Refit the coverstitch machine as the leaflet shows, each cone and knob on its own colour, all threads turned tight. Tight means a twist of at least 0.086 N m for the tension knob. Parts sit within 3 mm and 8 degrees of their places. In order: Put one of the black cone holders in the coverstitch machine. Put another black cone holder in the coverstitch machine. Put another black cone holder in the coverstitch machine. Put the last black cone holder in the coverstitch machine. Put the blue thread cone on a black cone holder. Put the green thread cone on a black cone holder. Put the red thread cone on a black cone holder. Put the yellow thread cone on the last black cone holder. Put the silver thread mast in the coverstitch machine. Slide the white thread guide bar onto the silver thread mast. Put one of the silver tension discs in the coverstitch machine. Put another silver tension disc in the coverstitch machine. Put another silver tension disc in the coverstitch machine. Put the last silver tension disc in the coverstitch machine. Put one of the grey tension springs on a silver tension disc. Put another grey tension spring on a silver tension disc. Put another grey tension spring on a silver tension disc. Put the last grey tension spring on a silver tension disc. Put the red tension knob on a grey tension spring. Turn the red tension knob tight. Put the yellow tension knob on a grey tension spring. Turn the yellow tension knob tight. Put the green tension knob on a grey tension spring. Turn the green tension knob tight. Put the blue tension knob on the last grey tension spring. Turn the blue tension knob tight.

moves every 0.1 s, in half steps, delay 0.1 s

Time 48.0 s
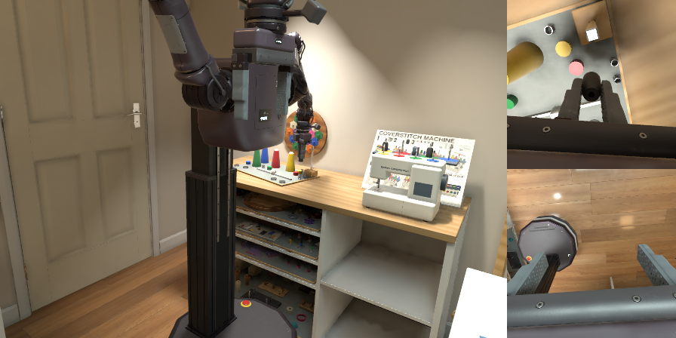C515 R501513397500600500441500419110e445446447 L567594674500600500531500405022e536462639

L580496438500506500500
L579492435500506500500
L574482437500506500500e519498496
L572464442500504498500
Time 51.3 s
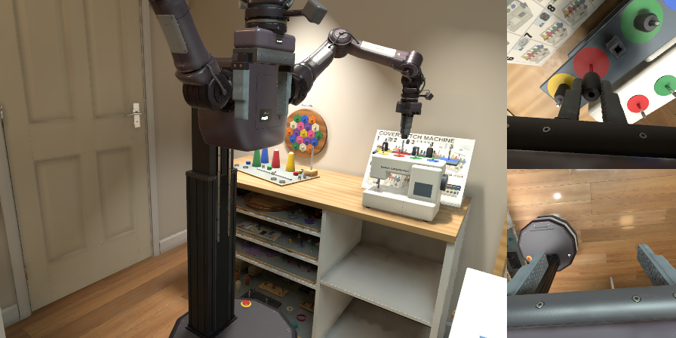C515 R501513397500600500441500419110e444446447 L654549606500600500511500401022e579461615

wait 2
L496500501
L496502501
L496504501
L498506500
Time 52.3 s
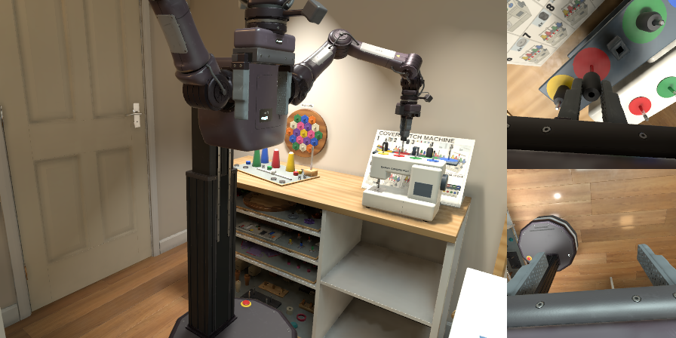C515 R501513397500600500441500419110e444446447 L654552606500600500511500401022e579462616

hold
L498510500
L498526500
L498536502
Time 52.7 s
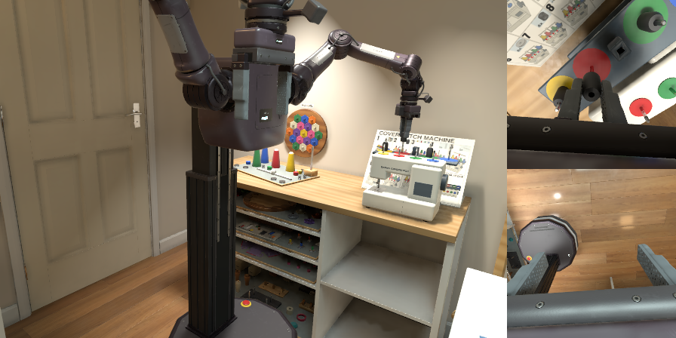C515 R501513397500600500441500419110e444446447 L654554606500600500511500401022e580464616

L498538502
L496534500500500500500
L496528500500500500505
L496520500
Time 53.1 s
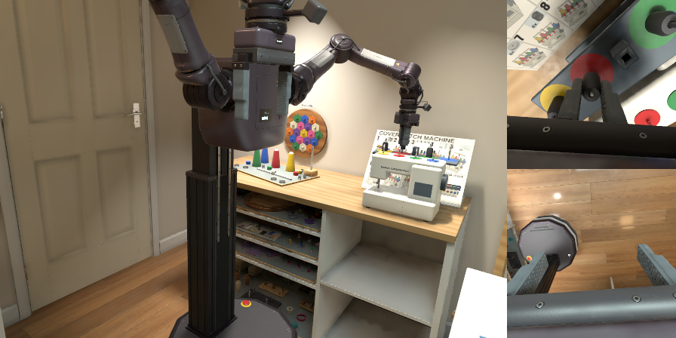C515 R501513397500600500441500419110e444446447 L654563606500600500511500401022e582467618

L496512501
hold
hold
hold
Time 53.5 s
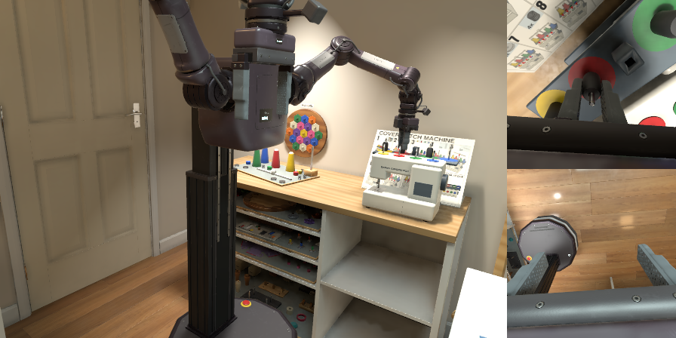C515 R501513397500600500441500419110e444446447 L654564606500600500511500401022e582468618

hold
hold
L496498500500500500513
hold
L498498502
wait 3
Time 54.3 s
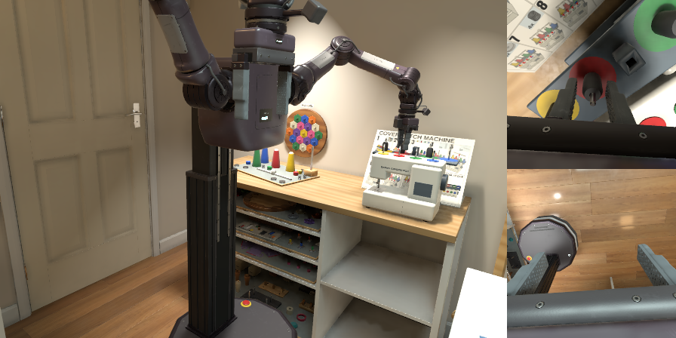C515 R501513397500600500441500419110e444446447 L654564606500600500511500401035e582468618

L496490500
L496476500
L492460497500496500500
L485446494500492500500
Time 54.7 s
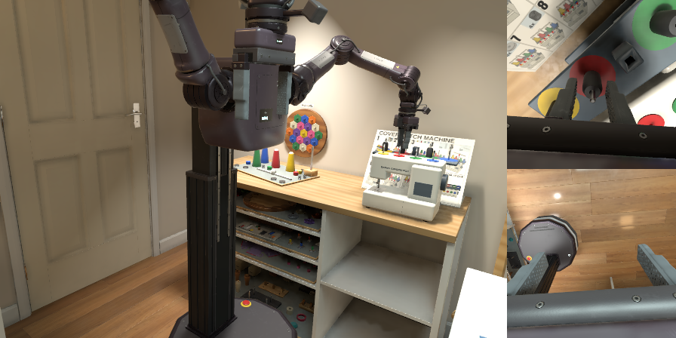C515 R501513397500600500441500419110e444446447 L653560606500600500512500401035e581466618

L471450488500484500500
L458462481500476500500
L452474478500472500500
L454480480500472500500
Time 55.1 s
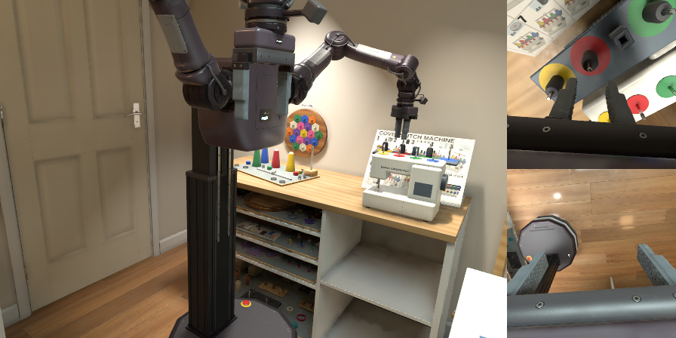C515 R501513397500600500441500419110e444446447 L647552602500600500526500403035e574463622

L462486485500478500500
L473490489500484500500e488492502
L485494494e495490493
L492496497500498502500
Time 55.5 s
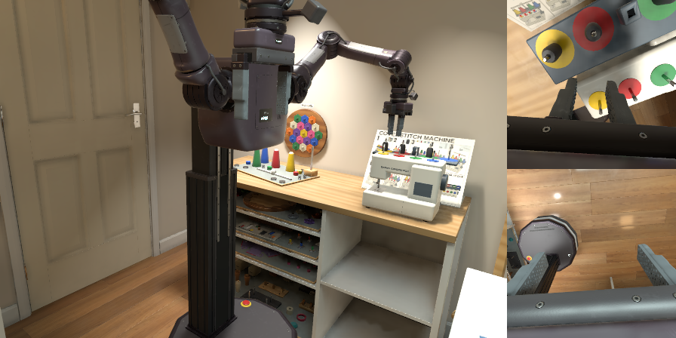C515 R501513397500600500441500419110e444446447 L640549599500600500540500408035e570462624

L496498500
L498500502500500500500
hold
hold
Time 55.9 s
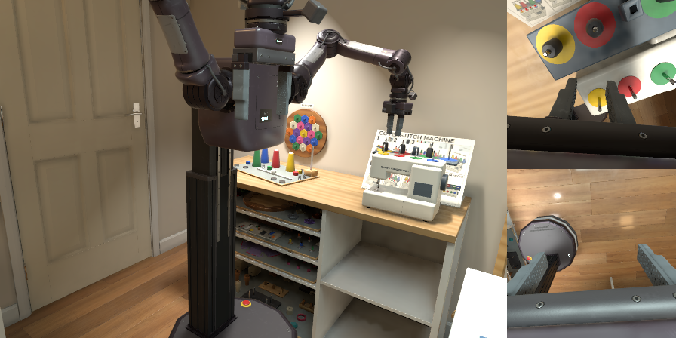C515 R501513397500600500441500419110e444446447 L640549599500600500541500409035e570462624

B500500502
B500501509
L498498500 B500503520
B499505530
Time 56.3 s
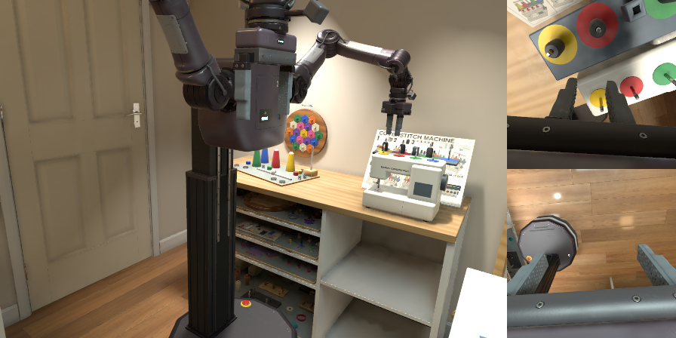C515 R505513397500600500444500417110e448446447 L638549604500600500543500410035e568462627

B499506539
B499506548
B499507556
B499509562
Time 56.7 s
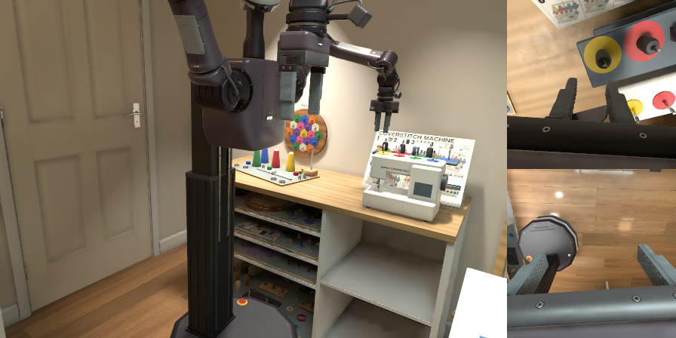C515 R524513404500600500454500411110e463446445 L631549625500600500554500416035e556462641

B499510568
B498510572
B498510576
B498511577
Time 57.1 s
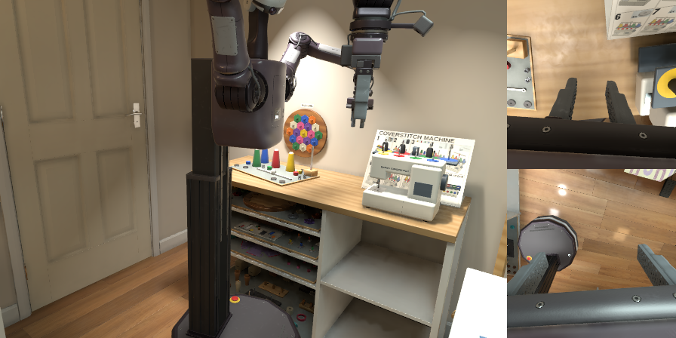C515 R559513422500600500477500403110e487446447 L609549663500600500573500431035e535462659

B498511578
B498511577
B498510575
B498509570
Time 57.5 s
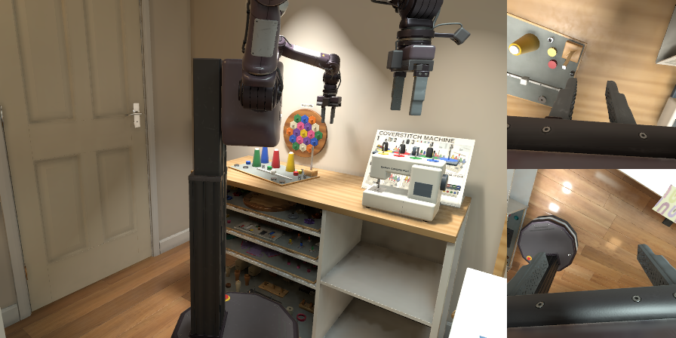C515 R584513445500600500498500400110e512446455 L582549690500600500586500448035e507462672

B499509565
B499508560
B499507553
B499506545
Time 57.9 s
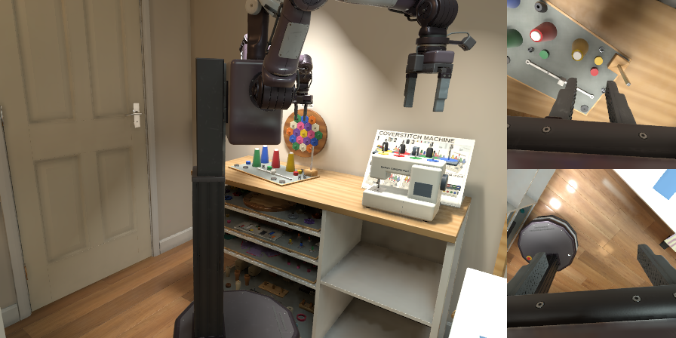C515 R603513470500600500518500402110e530446465 L553549710500600500594500466035e484462678

B499505536
B499504526
B500503516
hold
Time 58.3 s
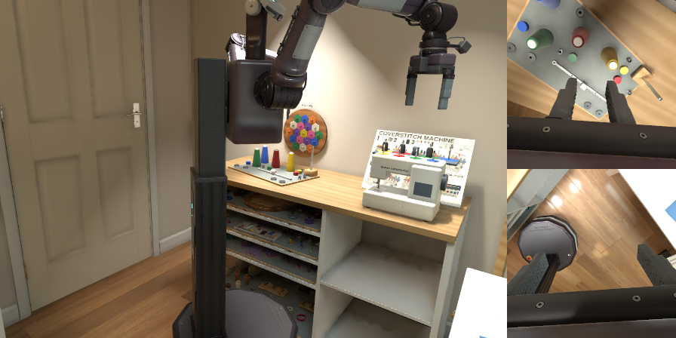C515 R611513485500600500528500404110e537446471 L536549719500600500597500476035e474462679

hold
hold
hold
hold
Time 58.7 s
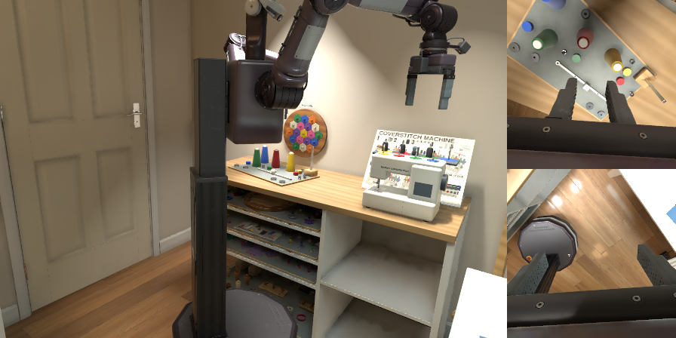C515 R611513485500600500528500404110e537446471 L536549719500600500597500476035e474462679

hold
hold
hold
hold
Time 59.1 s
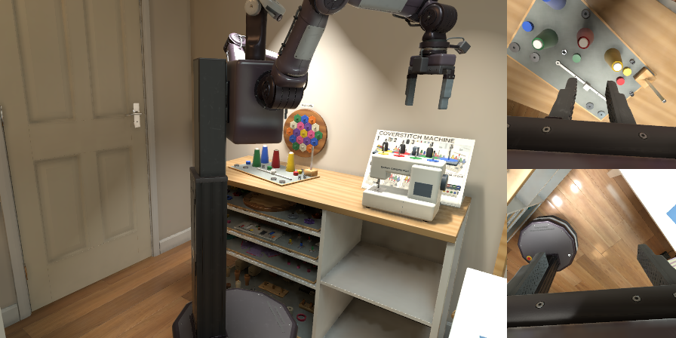C515 R611513485500600500528500404110e537446471 L536549719500600500597500476035e474462679

L498514504500494500500
L497536512500486500500
L497560522500478500500
L499578528500472500500
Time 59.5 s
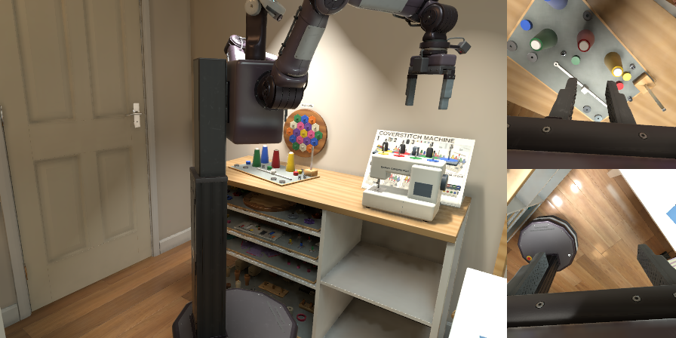C515 R611513485500600500528500404110e537446471 L536559722499600499599500489035e475466682

L498588532500468500500
L496590534502466498500
L496590534502464498500
L498590532502466500500
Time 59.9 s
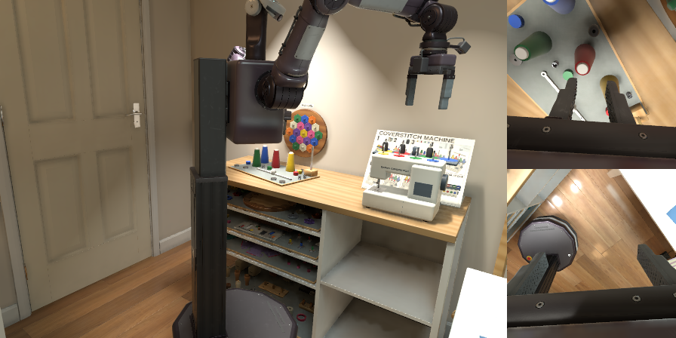C515 R611513485500600500528500404110e537446471 L535580730500600499599500516035e479478689

L496590534502466500500
L496586532500468498500
L499574528500472498500
L497560522502476500500
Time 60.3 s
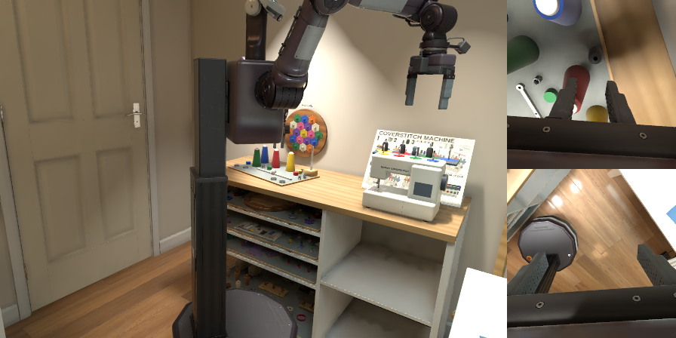C515 R611513485500600500528500404110e537446471 L535597737500600499593501536035e486489693

L498540514502484500500
L499524508500490498500
L500510502
hold
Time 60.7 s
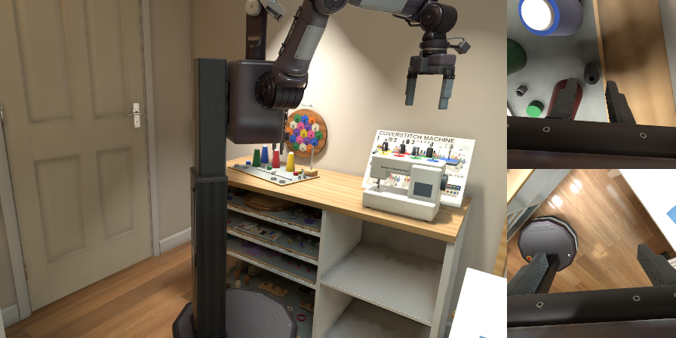C515 R611513485500600500528500404110e537446471 L535604739500600499590500544035e490492693

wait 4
L498496498
hold
hold
hold
L498512498
L498528498502500500500
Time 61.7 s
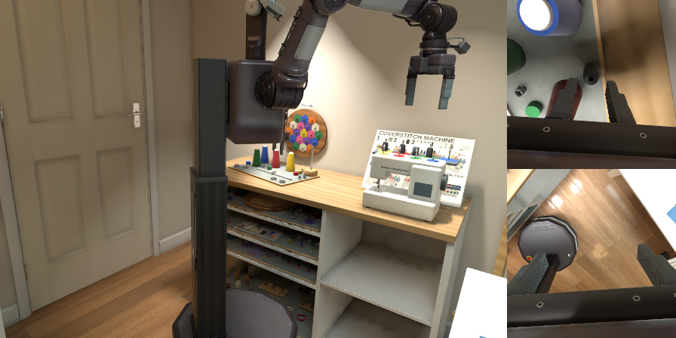C515 R611513485500600500528500404110e537446471 L535604739500600500590500544035e491493694

L498532498
L498526498
L498518498
L498512498
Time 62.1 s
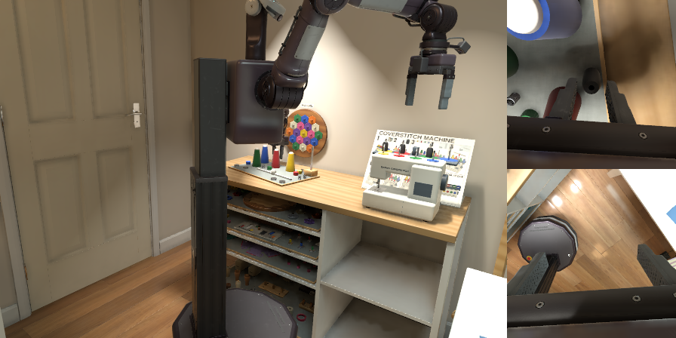C515 R611513485500600500528500404110e537446471 L535611739500600500590500544035e493495694

hold
hold
hold
L498498498
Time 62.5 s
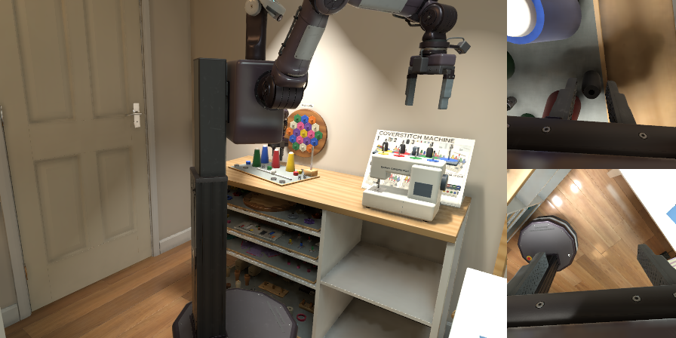C515 R611513485500600500528500404110e537446471 L535612739500600500590500544035e493496694

L498498498500498500496
hold
hold
hold
L498498498500500500496
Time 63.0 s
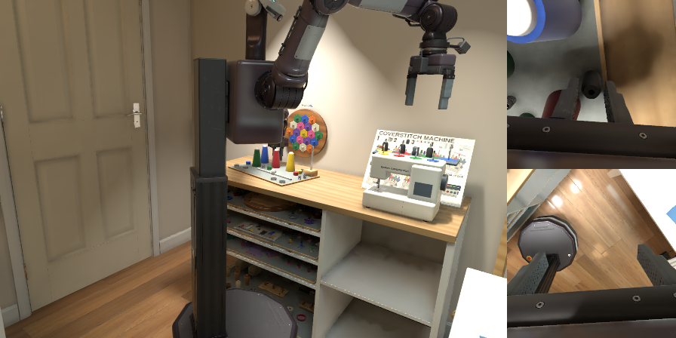C515 R611513485500600500528500404110e537446471 L535612739500600500589500545031e493496694

hold
L498498498500500500496
hold
L498496498500502500496
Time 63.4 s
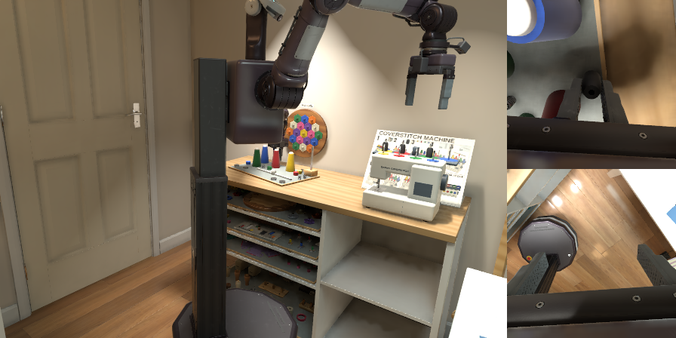C515 R611513485500600500528500404110e537446471 L535612739500600500589500545023e494496694

hold
L498494498500500500496
L498478498
L498458498
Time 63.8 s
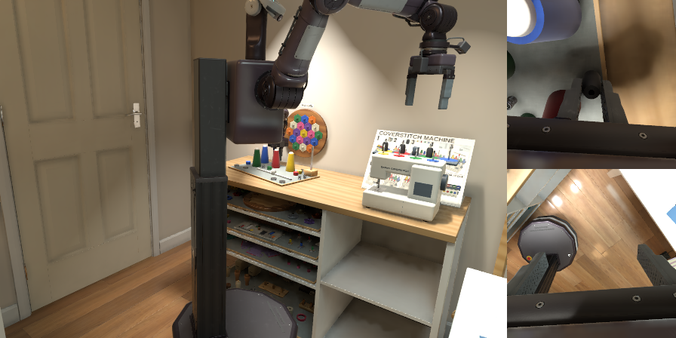C515 R611513485500600500528500404110e537446471 L535612739500600500590501544023e493495694

L497430494
L493408489
L490398487
L486396482
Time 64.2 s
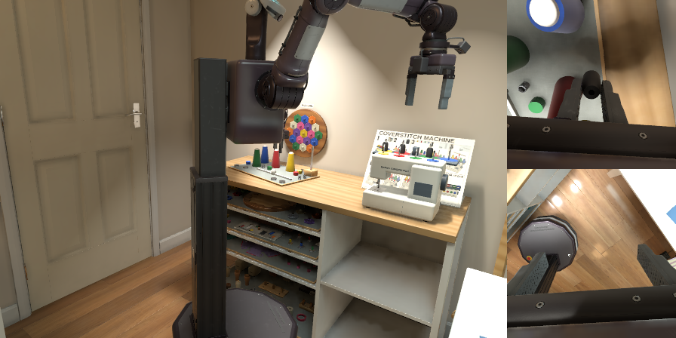C515 R611513485500600500528500404110e537446471 L535595738500600500590500544023e484488693

L483398476
L479398471500502502500
L476398469e471440474
L476400469e480420463
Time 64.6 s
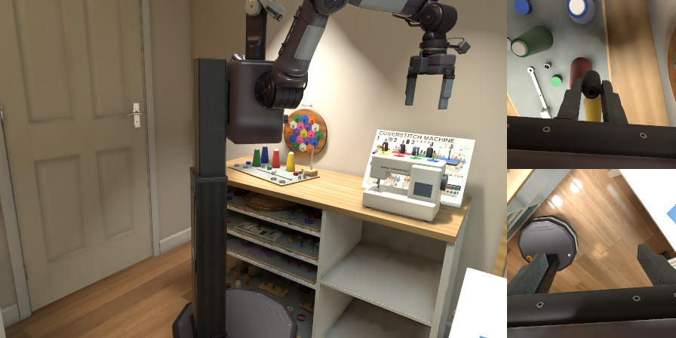C515 R611513485500600500528500404110e537446471 L531573733500600500590500543023e474478688

L476400467e483422458
L476404467e486428454
L479416471500502500500e492436455
L485430478
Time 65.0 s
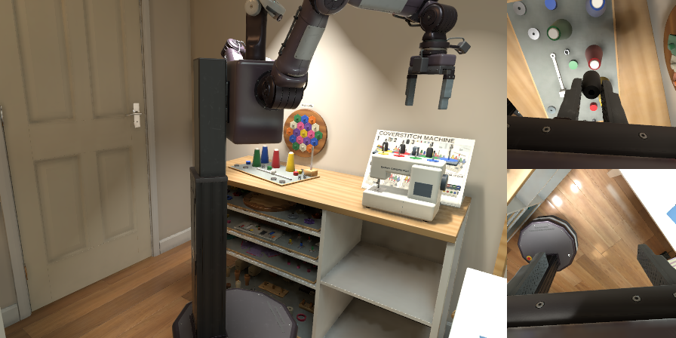C515 R611513485500600500528500404110e537446471 L526552727500600501590500543023e469462678

L488450484
L491468489
hold
L498496498
